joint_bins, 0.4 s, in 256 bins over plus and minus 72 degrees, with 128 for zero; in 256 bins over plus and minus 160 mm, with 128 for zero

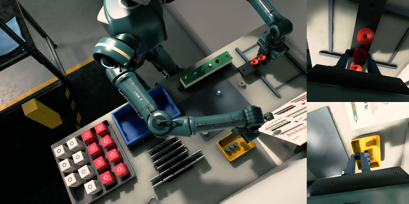R joints 87 33 -82 64 85 -94 -25, 586 -243 76, -1 0 -100, 83 -56 -1, 16. L joints 89 23 -91 64 89 -88 97, 582 149 53, 0 0 -100, 82 -57 0, 48. Torso joints 355. Base. Camera 479 -546 1028, -26 28 -92, 89 43 -13

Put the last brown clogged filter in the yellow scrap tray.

128 123 128 114 127 129 118 0 128 128 128 128 128 128 128 88 128 128 128 128
